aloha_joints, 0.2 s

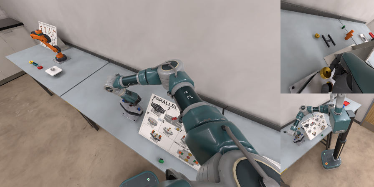R joints 82 20 -110 74 -99 102 -11, 540 -134 915, 0 2 -100, -37 -93 -1, 18, tips 17 25 107, 17 72 108, 6 44 74, -10 40 66, -22 39 59. Torso joints 796. Base. Camera 127 -33 1513, 60 -23 -76, -36 -93 0
[1.430, 0.345, -1.921, 1.299, -1.723, 1.776, -0.198, 0.19, 0.017, 0.025, 0.107, 0.017, 0.072, 0.108, 0.006, 0.044, 0.074, -0.010, 0.040, 0.066, -0.022, 0.039, 0.059, 0.796, 0.000, 0.000, 0.000]

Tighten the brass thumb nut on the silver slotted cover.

[1.430, 0.366, -1.922, 1.347, -1.722, 1.776, -0.170, 0.16, 0.018, 0.024, 0.106, 0.016, 0.068, 0.107, 0.006, 0.044, 0.074, -0.010, 0.040, 0.066, -0.021, 0.039, 0.059, 0.796, 0.000, 0.000, 0.002]
